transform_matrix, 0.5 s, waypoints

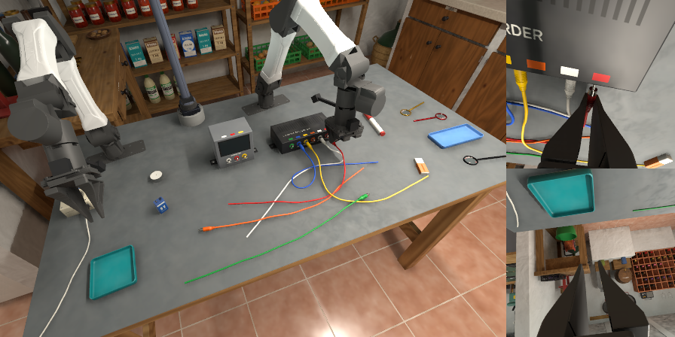R 450 -312 154, 76 -2 -64, 0 100 -3, 19. L 402 366 38, 13 -2 -99, 11 99 0, 10. Camera 872 -115 599, -63 26 -73, 44 90 -6
right matrix: -0.645 -0.003 0.764 0.450 -0.024 1.000 -0.016 -0.312 -0.764 -0.029 -0.645 0.154; gripper: 0.019
left matrix: -0.985 0.108 0.131 0.402 0.107 0.994 -0.018 0.366 -0.132 -0.004 -0.991 0.038; gripper: 0.010

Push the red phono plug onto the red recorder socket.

right matrix: -0.646 -0.002 0.763 0.449 -0.024 1.000 -0.017 -0.312 -0.763 -0.029 -0.646 0.153
left matrix: -0.985 0.115 0.130 0.397 0.114 0.993 -0.019 0.366 -0.131 -0.004 -0.991 0.037; gripper: 0.000
